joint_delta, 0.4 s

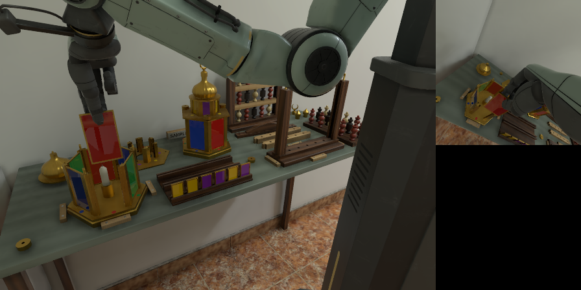R joints -109 25 92 -39 -103 62, 6 587 253, 3 1 -100, 83 55 4, 0, tips 19 46 148, 30 65 150, 8 63 150, -13 51 68. Torso joints 753. Base. Camera -457 284 423, 89 12 -43, 13 -99 -1

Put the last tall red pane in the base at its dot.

R494505474500518522500t501514495i499494498m499493497r500499501 B500500500
